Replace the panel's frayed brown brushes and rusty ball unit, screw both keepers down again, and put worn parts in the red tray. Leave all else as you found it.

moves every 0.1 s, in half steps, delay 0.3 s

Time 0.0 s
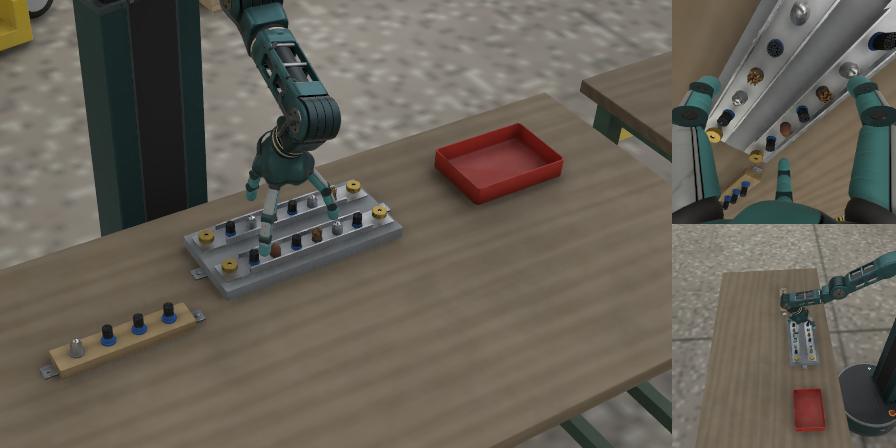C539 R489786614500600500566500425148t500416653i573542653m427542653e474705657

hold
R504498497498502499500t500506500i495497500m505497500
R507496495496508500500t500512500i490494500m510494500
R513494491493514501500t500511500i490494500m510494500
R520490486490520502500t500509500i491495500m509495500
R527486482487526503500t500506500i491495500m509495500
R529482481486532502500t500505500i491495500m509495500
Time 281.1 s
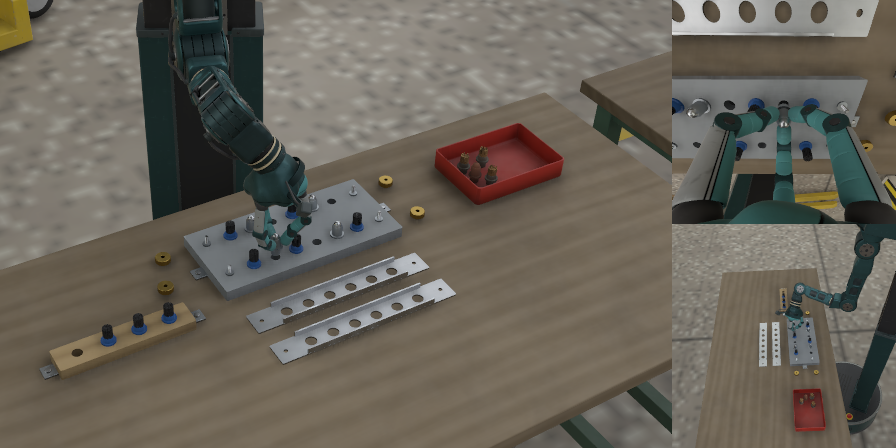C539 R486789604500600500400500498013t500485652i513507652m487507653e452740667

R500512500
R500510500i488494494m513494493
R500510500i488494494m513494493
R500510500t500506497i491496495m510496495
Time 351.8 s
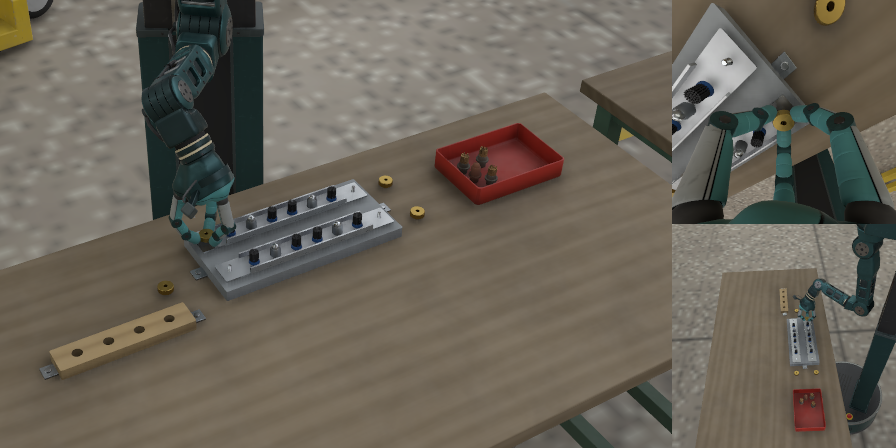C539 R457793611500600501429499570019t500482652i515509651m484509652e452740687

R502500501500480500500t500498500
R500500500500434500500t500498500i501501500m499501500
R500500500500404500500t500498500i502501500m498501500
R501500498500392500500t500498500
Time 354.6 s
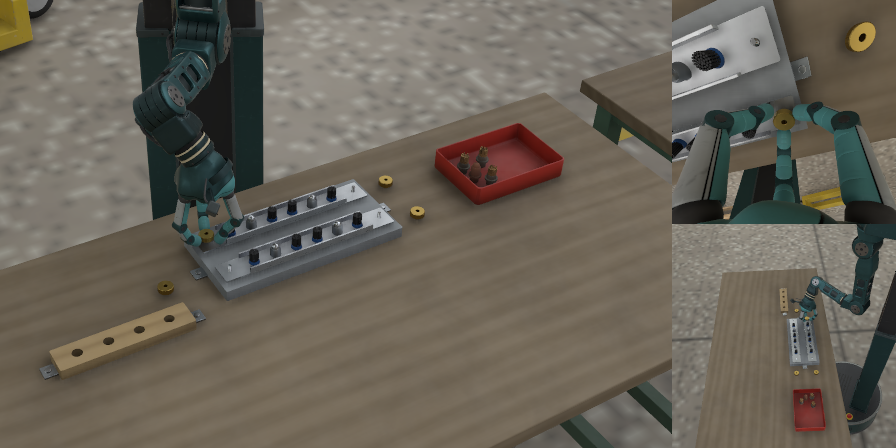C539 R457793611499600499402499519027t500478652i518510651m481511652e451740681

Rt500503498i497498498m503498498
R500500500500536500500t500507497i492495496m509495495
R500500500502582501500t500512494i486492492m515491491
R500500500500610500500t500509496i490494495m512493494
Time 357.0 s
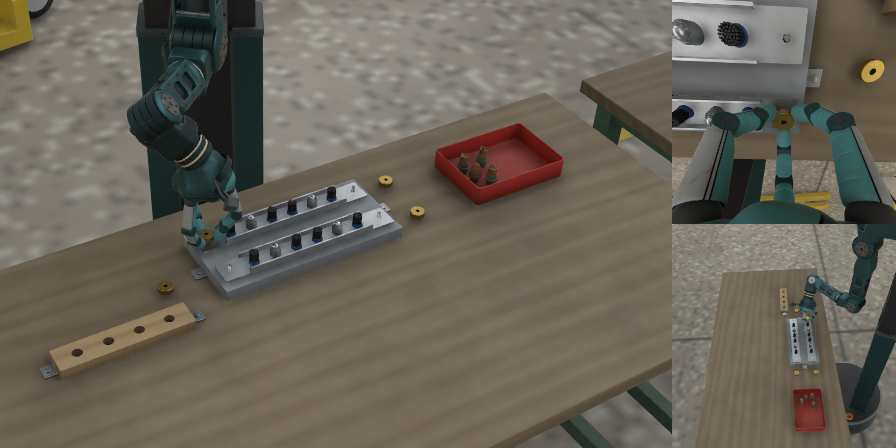C539 R457793611500600500400500494022t500481653i516509653m483510653e450741675

R500500500500594500500
R500498503498612499500
R502498501499614502500t500511495i488493494m514492493
R500500500499608502500t500513494i486492492m515491491
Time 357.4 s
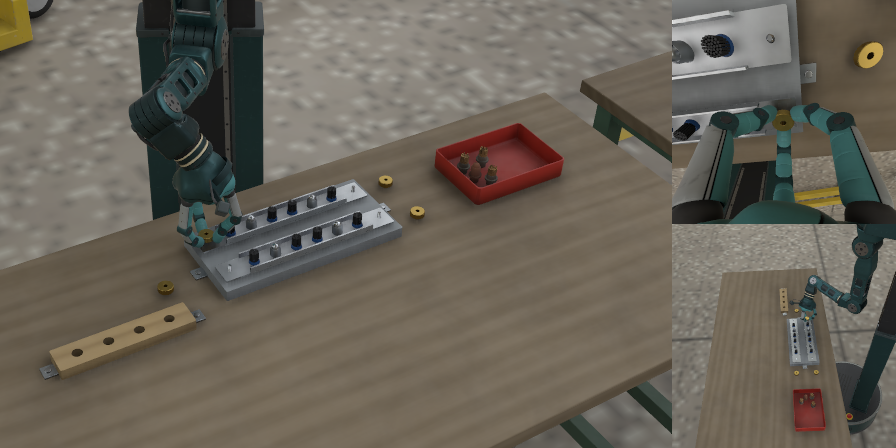C539 R457793611500600501402499520019t500482652i515509652m484509652e450741677

R500500500499598502500t500511495i488493493m513492493
R501498498497564500500t500504499i496497498m505497498
R501498498498524499500t500499500i501500500m499500500
R500500500500470500500t500498500i501501500
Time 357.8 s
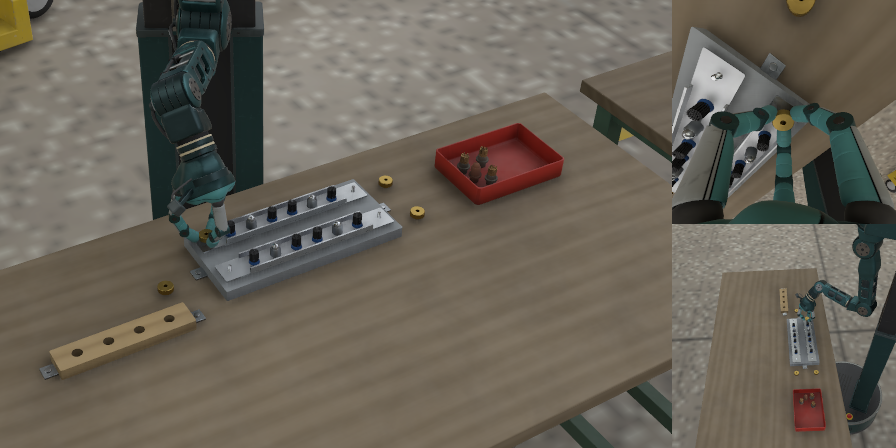C539 R457793611500600501445499584019t500482652i515509651m485509652e451739690

R501500498500426500500t500498500i501501500m499501500
R501500498500400500500t500498500i502501500m498501500
R501500498500390500500t500497500i503502500m497502500
R500500500501386498500i502501500
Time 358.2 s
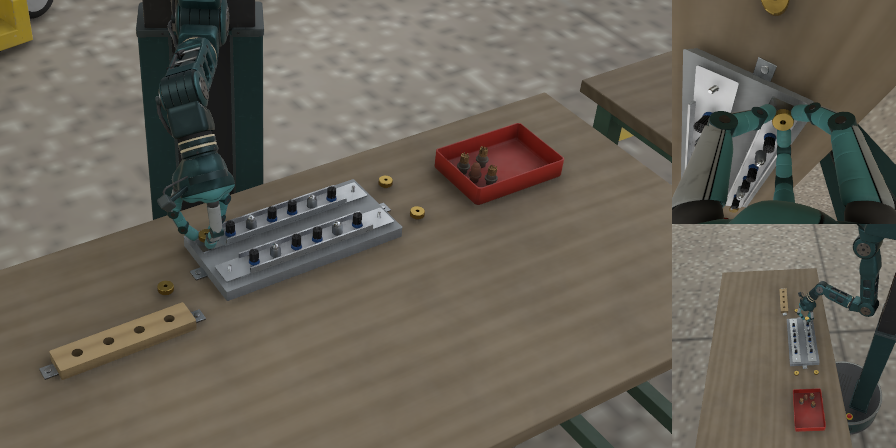C539 R457793611500600500449500586023t500480652i517510652m483510652e450739692

R500500500501384498500t500501500m501500500
R498500499501412498500t500505500i497498501m504498500
hold
Rt500505500i496498500m504497500
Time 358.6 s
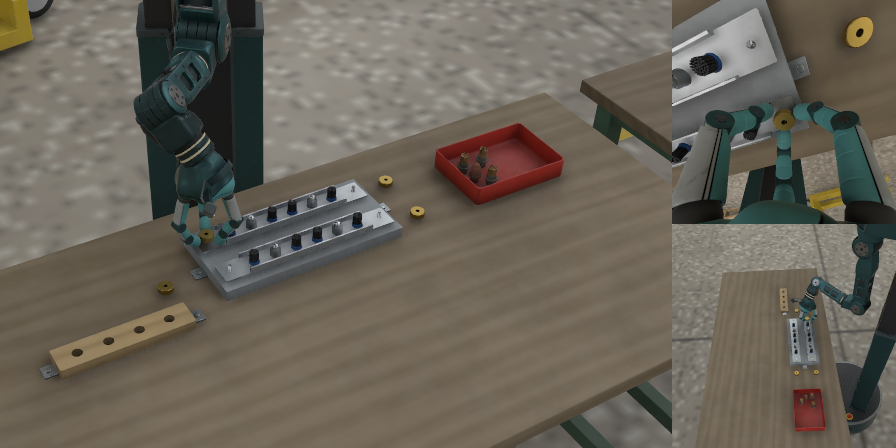C539 R457793611500600500403500524028t500477653i519511652m480511652e451740682

R499500502500500500500t500502499i499499499m502499499
R499500502500528500500t500506497i493496496m508495496
R500500500502572501500t500511495i488493494m513492493
R500500500502604501500t500510496i489494495m512493494
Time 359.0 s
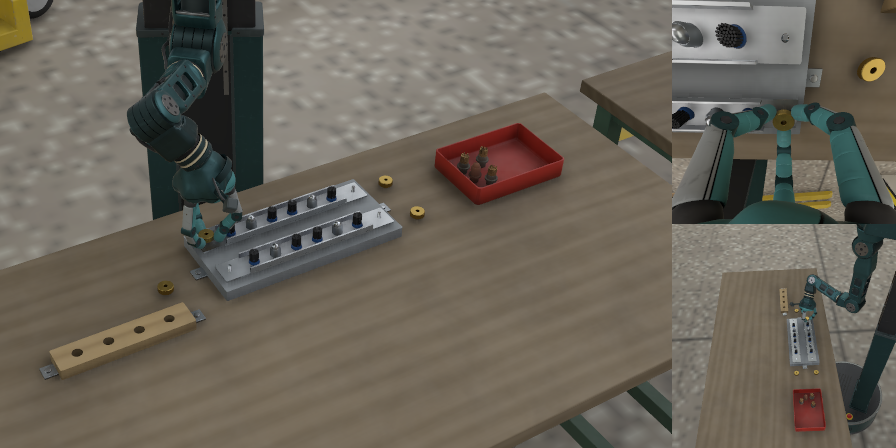C539 R457793611500600500400500496022t500481653i516509653m483510653e450741675

R499500502499614502500t500511495i489493494m513493493
R499500502497612500500t500512494i487493493m515491492
R500500503499606502500t500513494i486492492m516491491
R500500500500586500500t500508497i491495496m510494495
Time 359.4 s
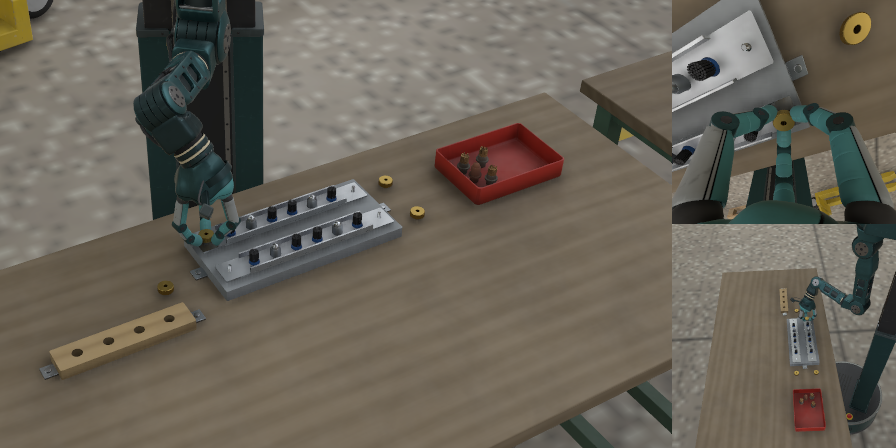C539 R457793611500600501412499548019t500482652i515508652m484509652e451740682

R500498500498546499500t500501499i498499499m502499499
R502498501499500502500t500499500i501500500m499500500
R502500501499450502500t500498500i501501500m499501500
R500500500500414500500t500498500i502501500m498501500
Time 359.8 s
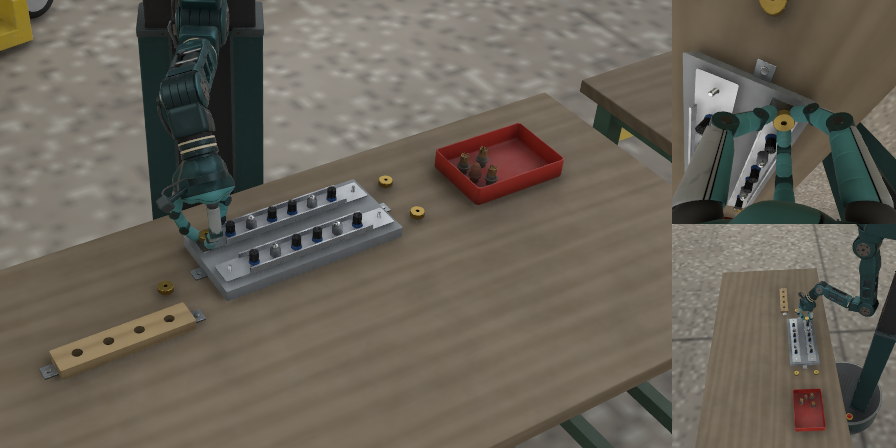C539 R457793611501600501461499592019t500482652i515509652m484509652e450739692

R500500500500394500500t500498500i502501500m498501500
R500500497500388500500t500497500i503502500m497502500
R500500497500384500500i502501499m498501500
R500500497501392498500t500504500i498499500m503498500
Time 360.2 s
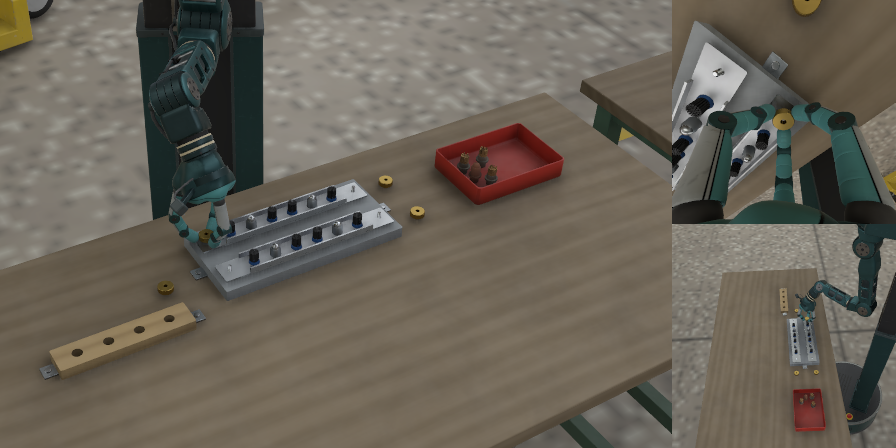C539 R457793611500600500435500576024t500479653i517510652m482510652e451739690

R498500499501430498500i497498500
R500500500501472498500t500505500m504497500
Rt500505500i496498500m501500500
R499500502502508501500t500500499i499499500
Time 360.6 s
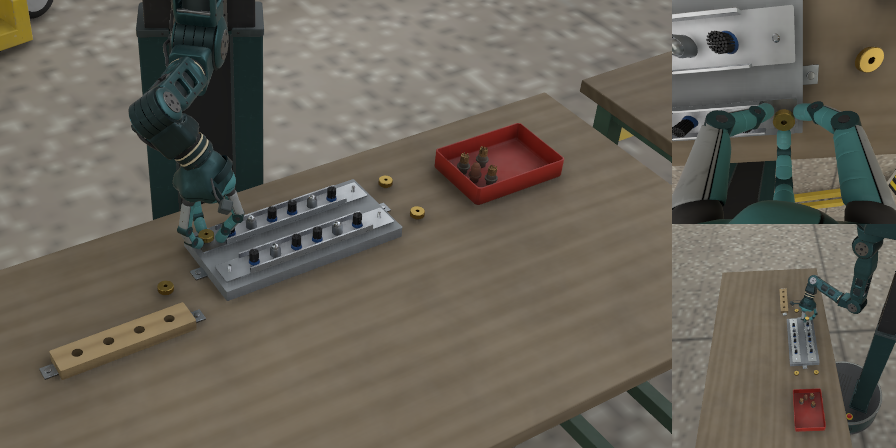C539 R457793611500600500400500499026t500479653i518511652m481511653e450741677

R499500502502548501500t500505497i494497497m507496496
R500500500502590501500t500509495i489494494m513493493
R500500500500612500500t500510496i489494494m513493494
R500498500497614500500t500511496i488493494m513492494
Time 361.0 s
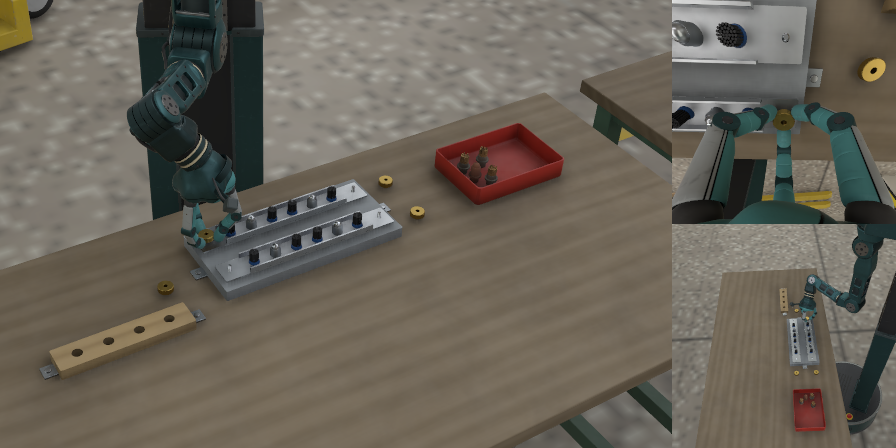C539 R457793611500600500400500499022t500481653i516510653m483510653e450741675

R500498500497610500500t500512495i487493493m515492493
R500500500499602502500
R501498498499572502500t500505498i494497497m506496497
Rt500499500i501500500m499500500
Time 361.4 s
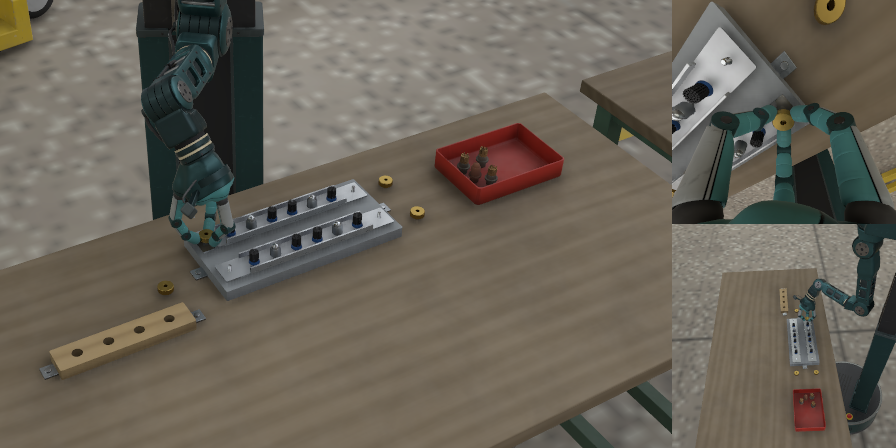C539 R457793611500600501429500570019t500482652i515509652m484509652e452740687

R500500500500480500500m499501500
R500500500500434500500t500498500i501501500m499501500
R500500500500404500500t500498500i502501500m498501500
R501500498501392498500t500497500i503502500m497502500
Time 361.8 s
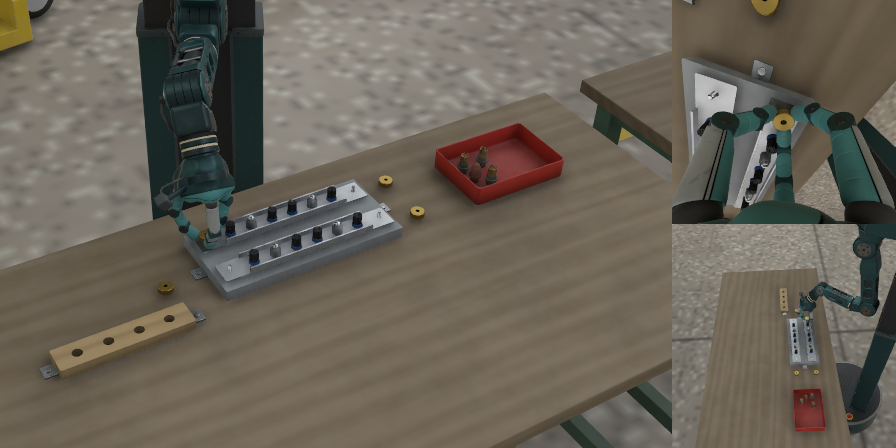C539 R457793611500600500461500592021t500481653i516509652m483510653e450739693

R501500498501386498500t500497499
R498500499501384498500
R498500499500406497500t500505500i497498501m505497500
R498500499501450498500t500504500m505497500
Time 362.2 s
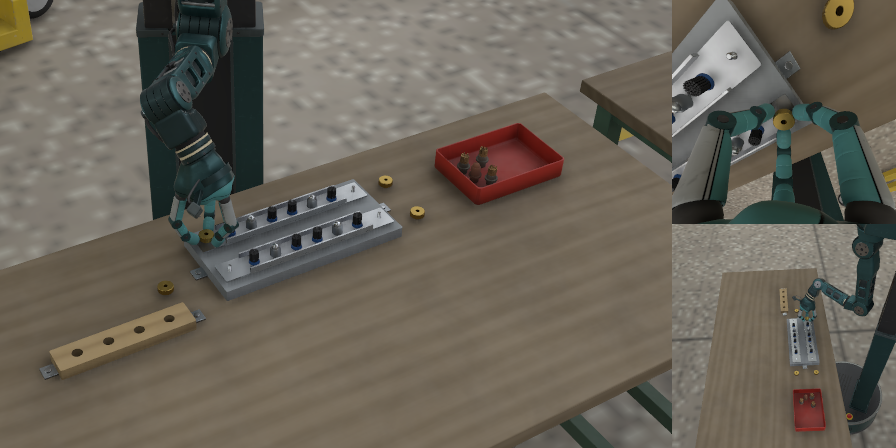C539 R457793611500600500412499547027t500478653i518511652m481511653e452740686

R500500500t500504500i496498500
Ri499499499m502499499
R500500500500522500500t500506497i494496496m507496496
R500500500499564502500t500510496i488493494m513493493
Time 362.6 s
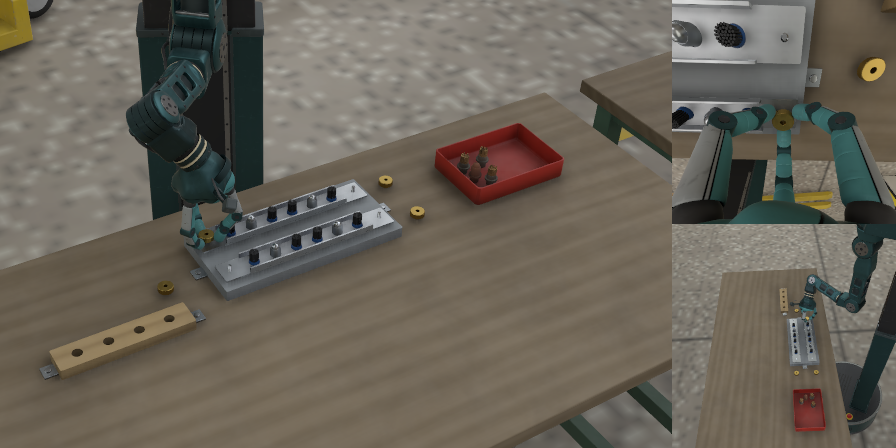C539 R457793611500600500400500495023t500480653i517510653m483510653e450741675

R500500500499600502500i489494495
R500498500500614500500t500509496i490494495
R500498503500612500500t500510496i489493494m514492493
R500500503499606502500t500511495i487492493m516491492
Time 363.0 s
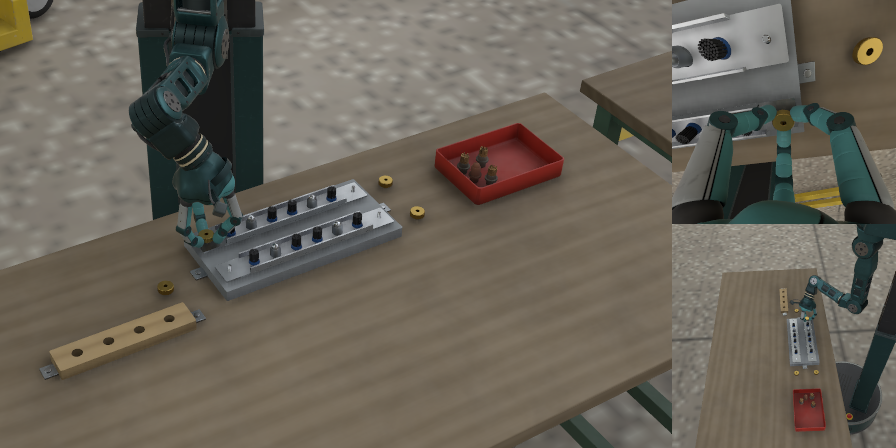C539 R457793611500600501403500524019t500481652i515508651m484509652e451741678

R502498501499594502500t500508496i490494495m512493494
R500498500497556500500t500502499i497498499m503498499
R500500500497510500500t500499500i501500500m499500500
R500500500500458500500t500498500i501501500m499501500
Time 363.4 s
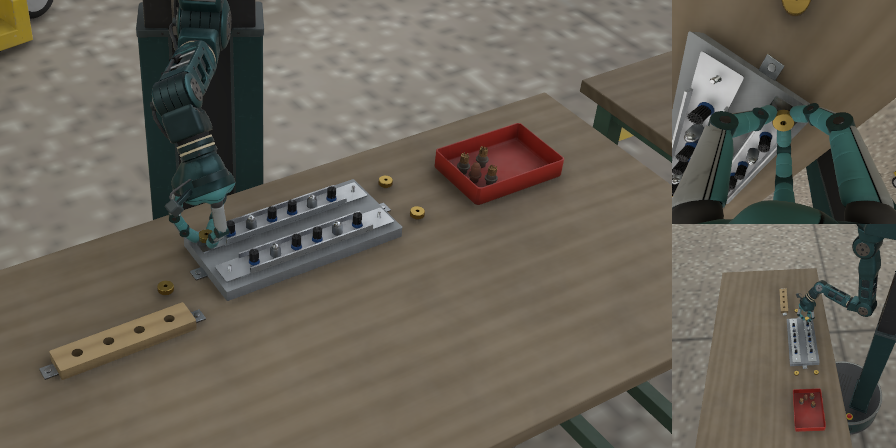C539 R457793611500600501449499586019t500482652i515508652m484509652e451739690

R500500500502420501500t500498500i502501500m498501500
R501500498500396500500t500498500i502501500m498501500
R501500498500388500500t500498500i502501500m498501500
R498500499501384498500t500499500
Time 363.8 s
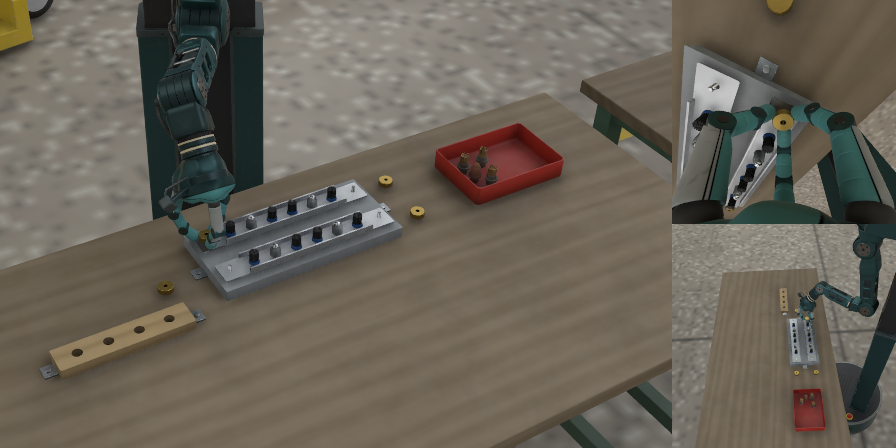C539 R457793611500600500445500584023t500479652i516509652m483510653e450739692

R498500499501388498500t500501500i499499500m502499500
R498500499501422498500t500504500i496498500m505497499
R500500500500464500500t500504500
R502500501t500504500i496498500m505497500
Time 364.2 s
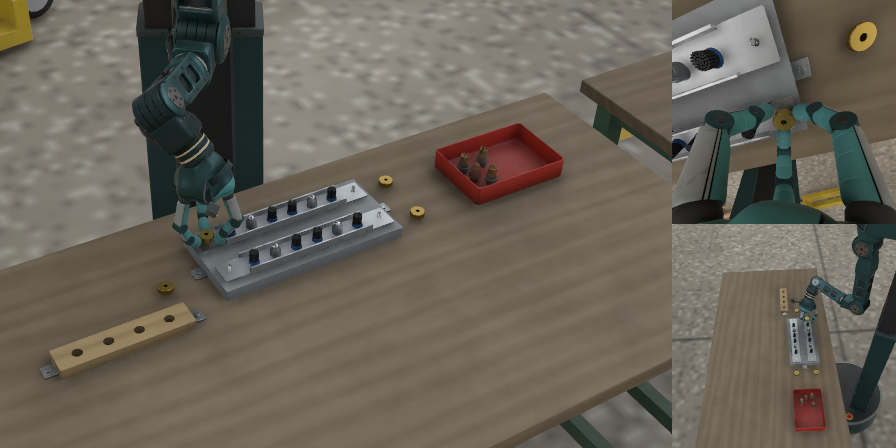C539 R457793611500600500402500518027t500477652i518510652m481511653e451740681

Rt500501499i498499499m502499499
Rt500506497i491495495m509495495
Rt500510495i485492491m515492491
R501500498501504498500t500512494i483490490m516491490
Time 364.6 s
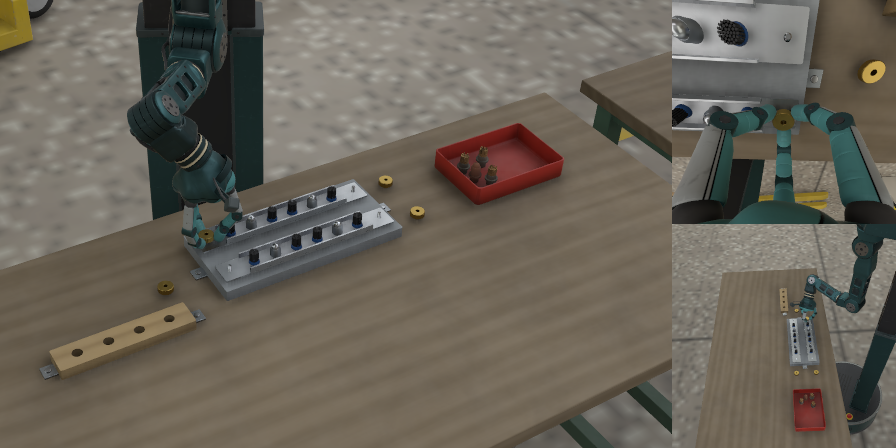C539 R457793611500600500400500493021t500481653i516509653m484509653e450741675

R500498500500538500500i484491491m516491491
R500498500500582500500t500511495
R502498501500608500500
R502498501500614500500
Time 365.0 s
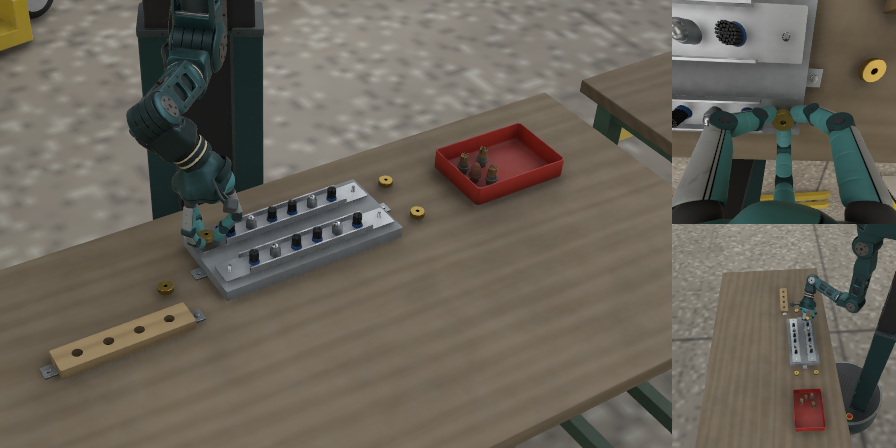C539 R457794611500600500400500494019t500482652i515509652m485509652e450741675

R501498498499610502500
R501498498499604502500
R501498498497580500500t500506497i492496496m508495496
R501498498497542500500t500499500i500500501m501500500
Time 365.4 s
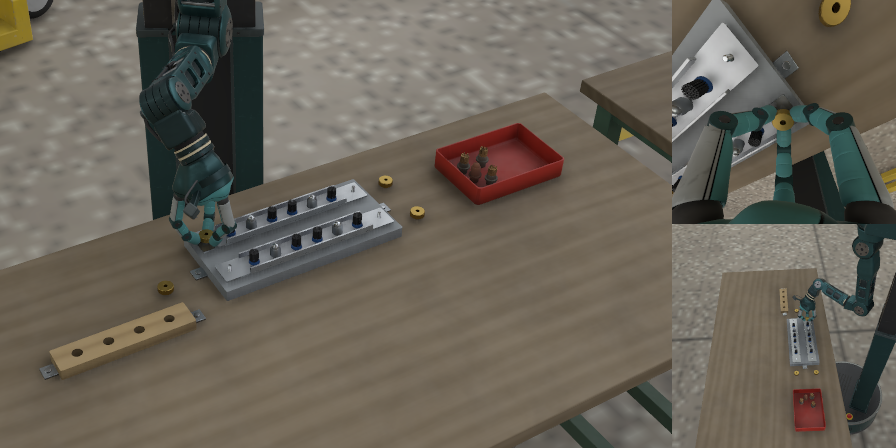C539 R457794611500600501425499566018t500482652i514508652m485509652e452740686

R501498498500492500500i501500500m499500500
R501500498500442500500t500498500i501501500m499501500
R500500497500408500500t500498500i501501499m498501499
R500500500500392500500t500498500i501501499
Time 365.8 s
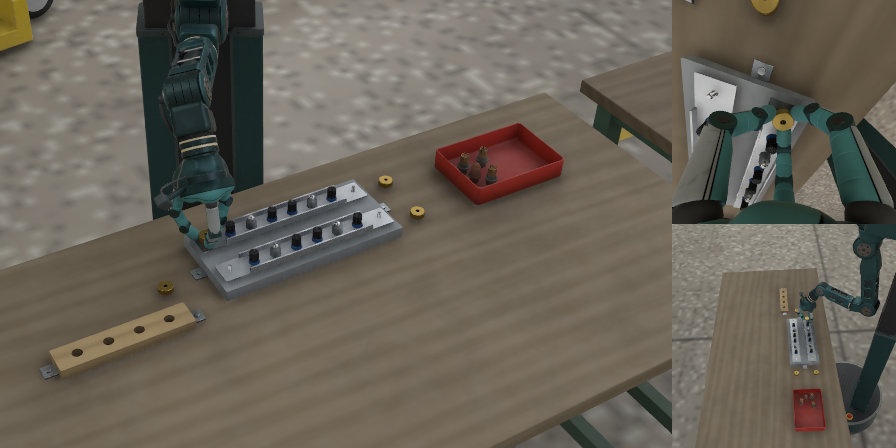C539 R457793611500600500462500592021t500480652i516509653m484509652e450738693

R500500500500386500500t500498500
R500500500501384498500t500500499
R500500500501398498500t500503501i498499501m502499501
R500500500501442498500t500503501
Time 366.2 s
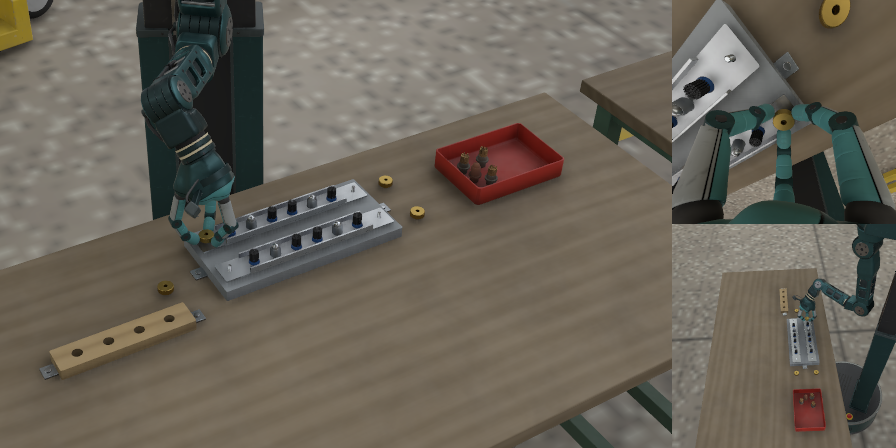C539 R457793611499600500413500550025t500478652i517510652m482510652e452740687

R500500500503480500500t500503501i497498501m503498501
Ri496498500m499500500
R500500500500514500500t500504498i495497497m505497497
R500502500500556500500t500508496i490495494m511494494
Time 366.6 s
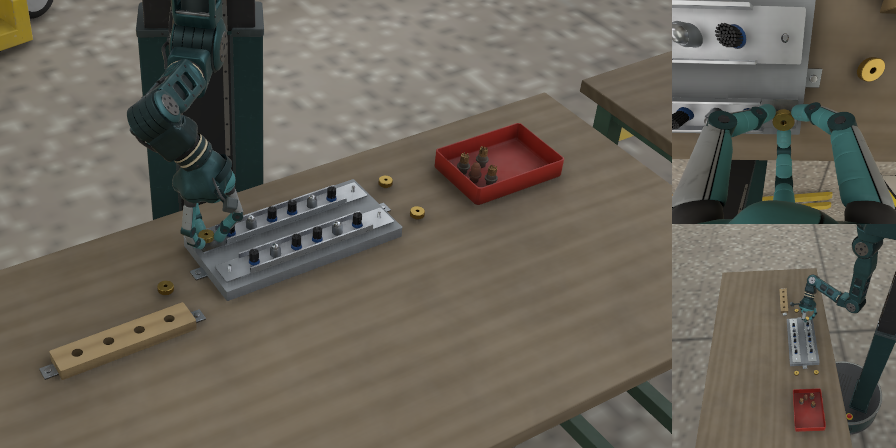C539 R457793611500600500400500495023t500480653i516509653m483510653e450741675

R499502502502594501500t500509496i489494494m513493494
R499500502500612500500i490494494
R500498503499614502500t500509496i488493494m514492493
R500498503499608502500t500511495i487492493m515491492
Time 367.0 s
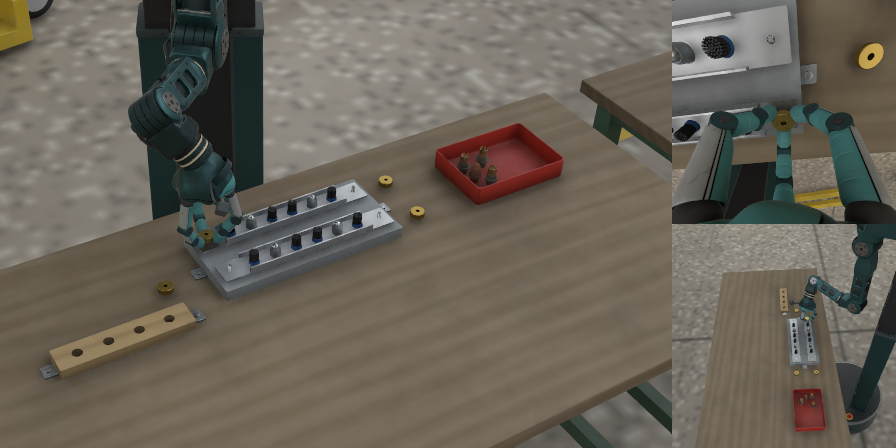C539 R457794611500600501402500520019t500482652i514508652m483510652e450741677

R500500503499598502500t500509496i488493494m513492493
R502500501497566500500t500503499i495497498m505497498
R502498501497524500500t500499500i501500500m499500500
R502500501500470500500t500498500i501501500m499501500
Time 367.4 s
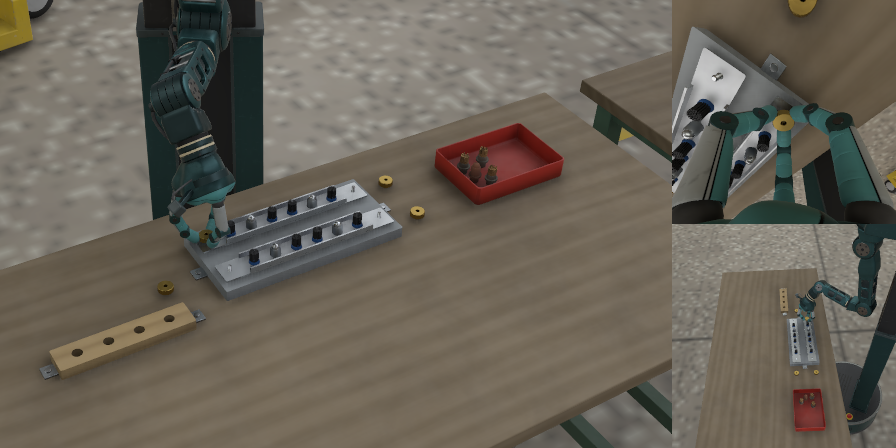C539 R457793611500600501438499578019t500482652i514508652m484509652e451739690

R500500500502428501500t500498500i501501500m498501500
R500500500500402500500t500498500i502501500m498501500
R501500498500390500500t500498500m498501500
R500500497500384500500i502501499
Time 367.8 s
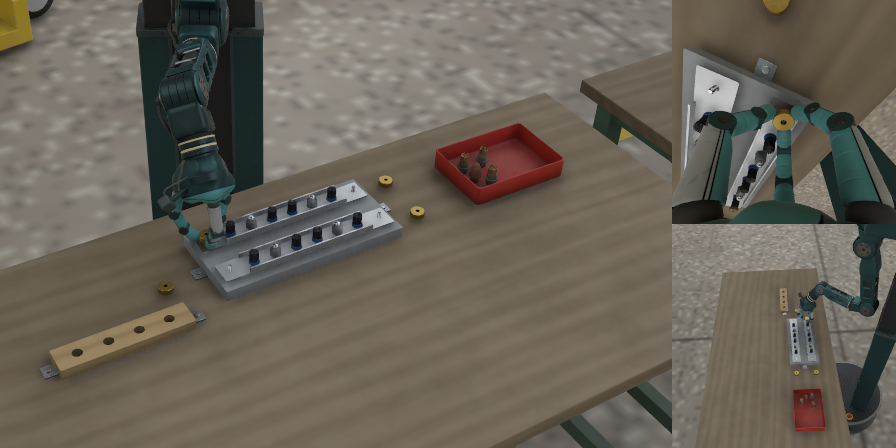C539 R457793611500600500448500586023t500480652i516509652m483510652e450739692

R498500499501384498500t500500501i500500499m501500500
R498500499501412498500t500504500i496498500m504498500
R498500499501458498500t500505500i497498501
R500500500t500506500i497498501m504498500
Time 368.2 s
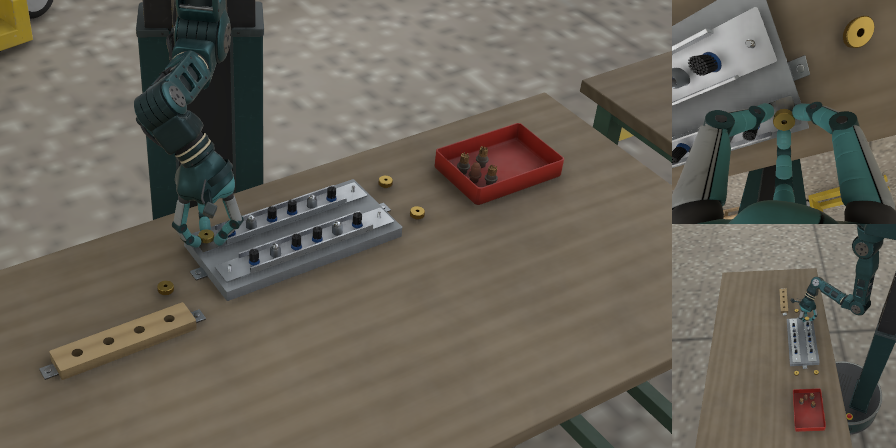C539 R457793611499600500403499523027t500478652i518510652m481511652e451740682

Rt500501499i499499499m502499499
R500500500500530500500t500506497i492495496m508495496
R500500500502574501500t500510494i486492491m514492492
R500500500502606501500t500513494i484491491m516491491
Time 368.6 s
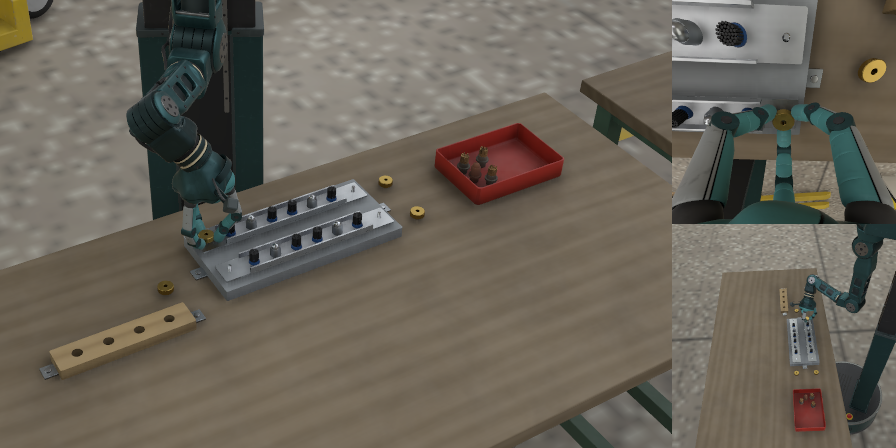C539 R457793611500600500400500494021t500481653i516509653m483510653e450741675

R502498501499616502500
R502498501497612500500
R502498501499604502500
R501498498499586502500t500507497i491495496m509495496
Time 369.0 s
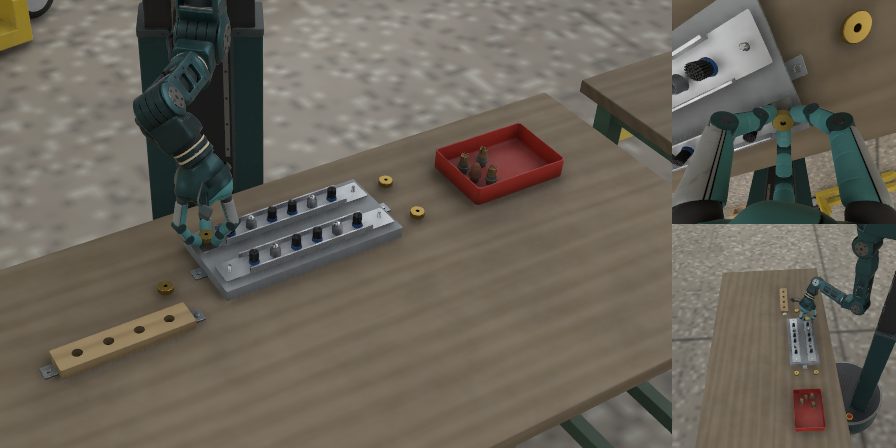C539 R457794611500600502412499548019t500482652i514508652m484509652e451740682

R501498498497546500500t500501499i498499499m502499499
R500498500498500499500t500499500i501500500m499500500
R500500500500450500500t500498500i501501500m499501500
R501500498500414500500t500498500i501501500m498501500
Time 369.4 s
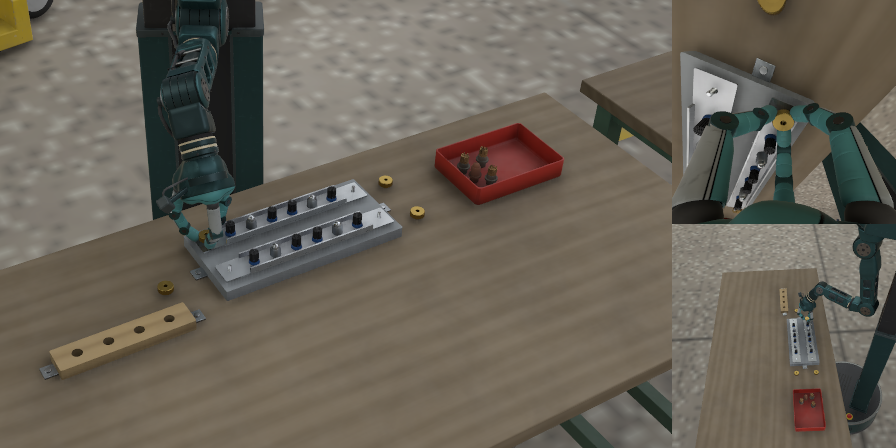C539 R457794611500600501461499592019t500482652i515509652m484509652e450739692

R501500498500394500500t500498500i502501500m498501500
R500500497500388500500t500498500i502501499m498501500
R498500499500384500500
R500500500500392500500t500503500i498499500m502499500
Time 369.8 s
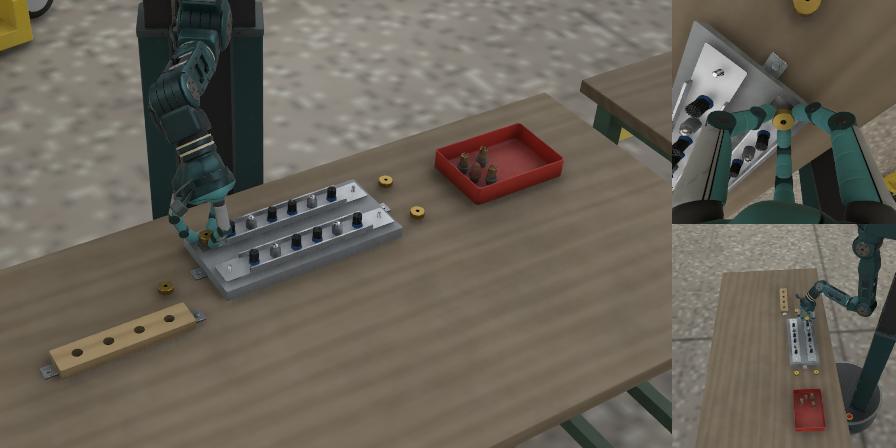C539 R457793611500600500428500569024t500479652i517510652m482510652e451739690

R500500500501432498500t500505500m504498500
R500500500501474498500
Ri496498500m501500500
R500500500502506501500i499500499m502499499
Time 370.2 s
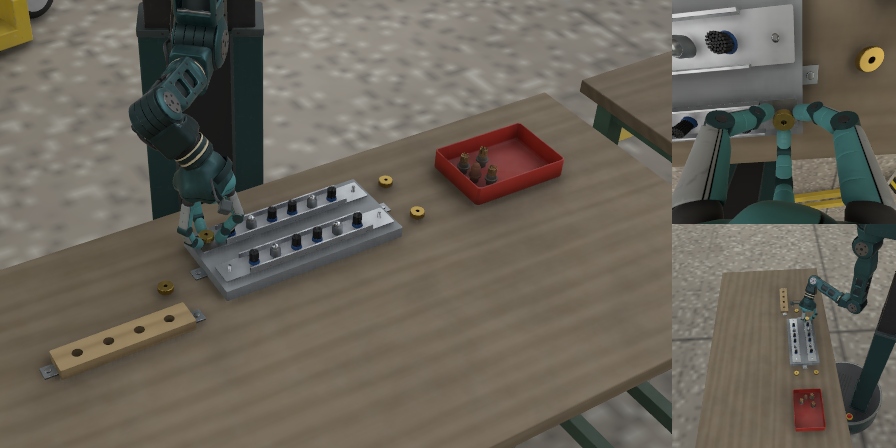C539 R457793611500600499400500499025t500479652i518510652m482510652e450741677

R498500499502546501500t500506497i493496497m508495496
R498500499500588500500t500510495i489494494m513492493
R499500502500612500500
R500500503499614502500t500510496i489494495m514492493
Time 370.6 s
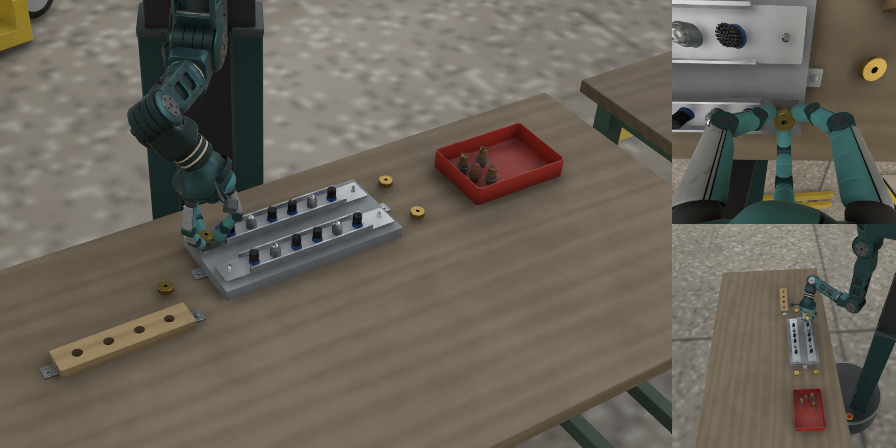C539 R457793611500600500400500499022t500481653i516509652m483510653e450741675

R500498503499608502500t500511495i488493493m515491492
R500498503499602502500
R500500500500572500500t500505498i494497497m507496497
R502498501497532500500t500499500i501500500m499500500
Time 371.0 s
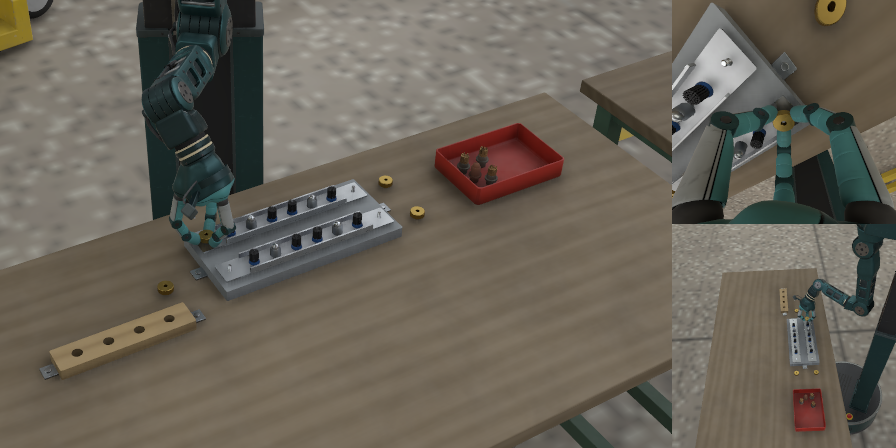C539 R457794611500600501428499570019t500482652i515509652m484509652e452740687

R502500501499480502500m499501500
R502500501500434500500t500498500i501501500m498501500
R500500500500404500500t500498500i502501500m498501500
R500500500500392500500t500498500i502501500m498501500
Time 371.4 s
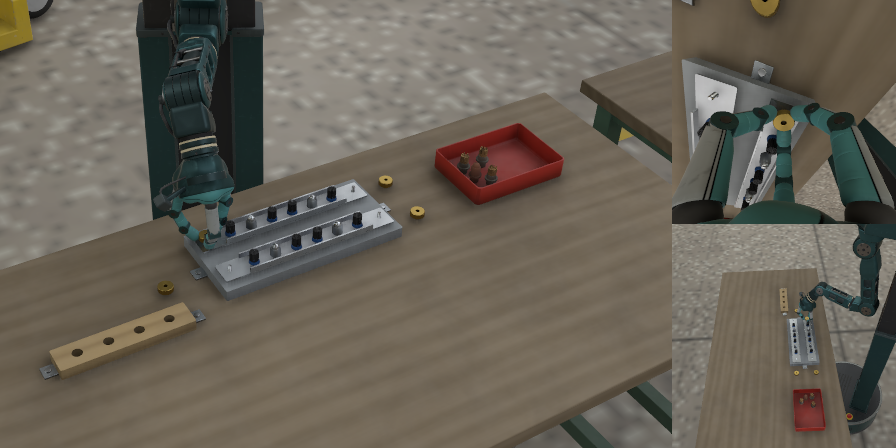C539 R457793611500600500462500592021t500481652i516509652m483510653e450739693

R500500497500386500500i502501500m498501500
R500500497501384498500
R498500499501406498500t500505500i497498500m504498500
R498500499501448498500
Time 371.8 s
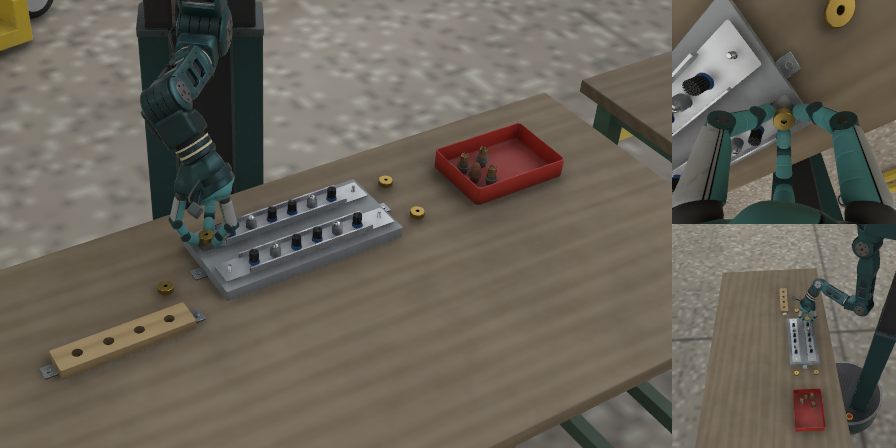C539 R457794611499600500412500547026t500478652i518511652m481511652e452740686

Rt500505500
Rt500500499i496498501m501500500
Rt500505498i495497498m506496497
R500500500t500510496i489494494m512493494
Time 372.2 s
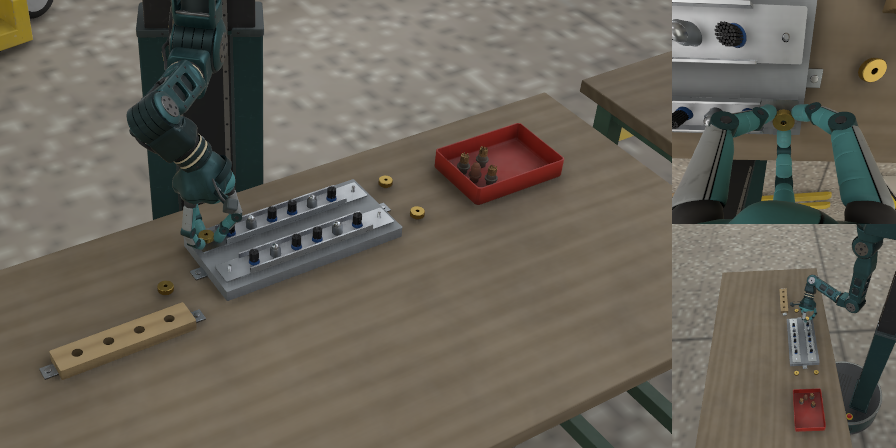C539 R457794611501600500400501494022t500481653i517510652m483510653e450741675

Ri489494493m513493493
R500500500500520500500t500510496
R500500500499564502500m511493494
R500498500499600502500
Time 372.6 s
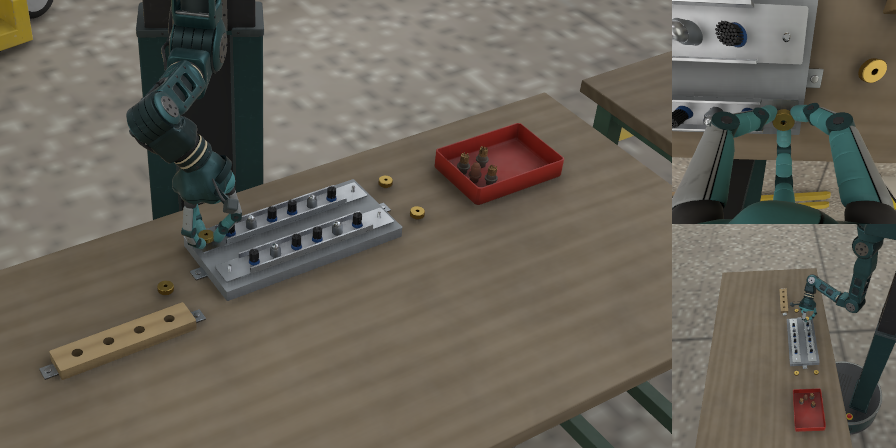C539 R457794611500600500400500494019t500482653i515509652m484509652e450741675

R500498500499614502500t500510495m512493494
R500500500500612500500t500511495i488493494m513492493
R500500500500606500500t500513494i486492492m515491492
R500498500499594502500t500509496i490494495m511493495
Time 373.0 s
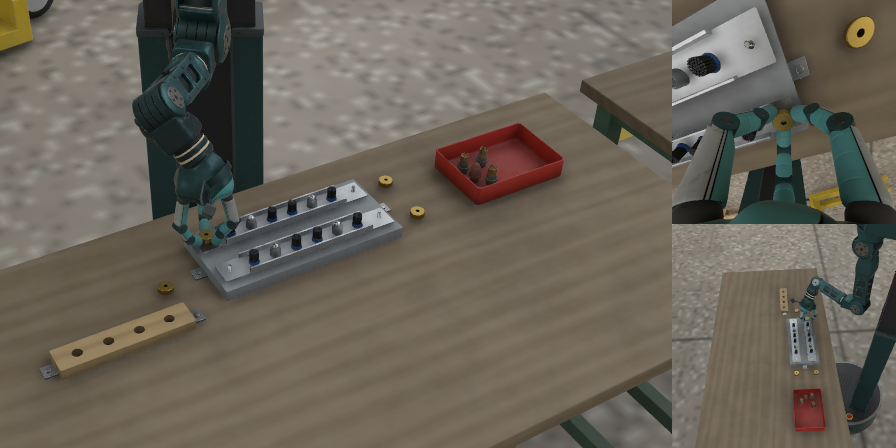C539 R457794611500600501410500543019t500482653i515509652m484509652e451740682

R500498500497558500500t500503499i497498499m503498499
R500500500498512499500t500499500i501500500m499500500
R500500500500460500500t500498500i501501500m499501500
R500500500500420500500t500498500i502501500m498501500
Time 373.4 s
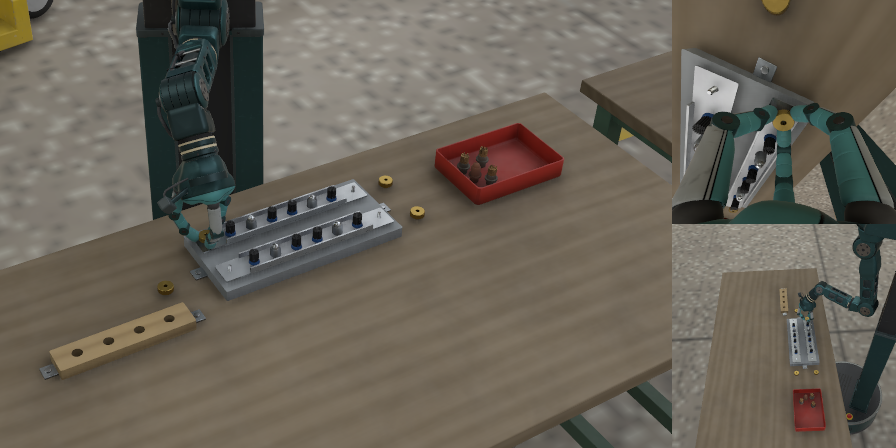C539 R457794611500600501460499592019t500482652i515509652m484509652e450739692

R501500498500398500500t500498500i502501500
R501500498500390500500t500497500i503502500m497501500
R500500500500386500500
R500500500501386498500t500503499i499499500m502499499
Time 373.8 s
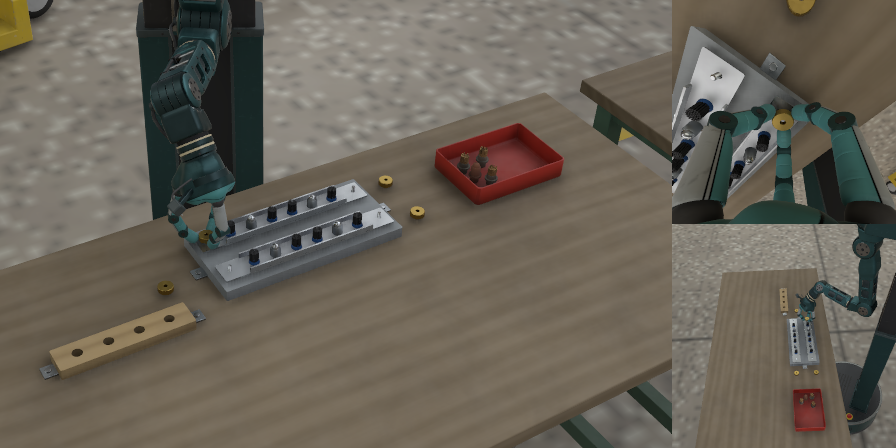C539 R457794611500600500431500573024t500479653i517510652m482510653e451739690

R500500497501422498500t500506500i496498500m505497500
hold
R500500500502494501500t500500499i496498500m501499500
R499500502500502500500t500503498i498499499m503498498
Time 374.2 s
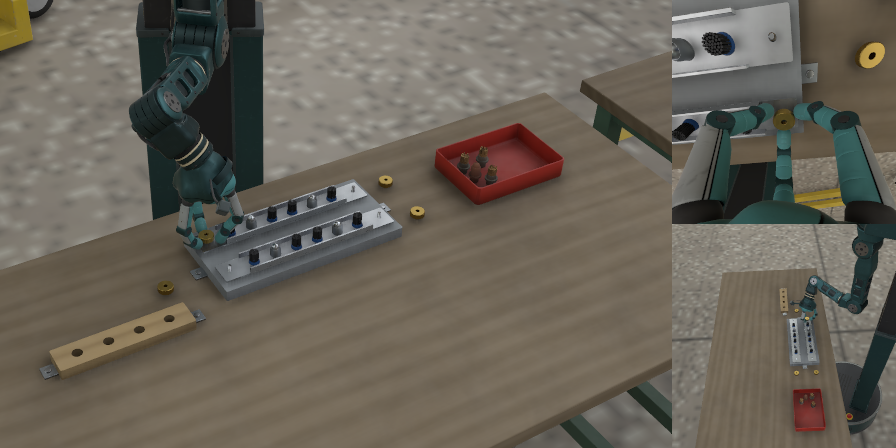C539 R457794611500600500400500501026t500479653i519511652m481511652e451741678

R499500502500536500500t500508496i492495496m510494495
R500500500500582500500t500511496i489494494m513493494
R500500500500608500500t500511496i489493494m513493494
R499500502500614500500t500511495i488493493m514492492
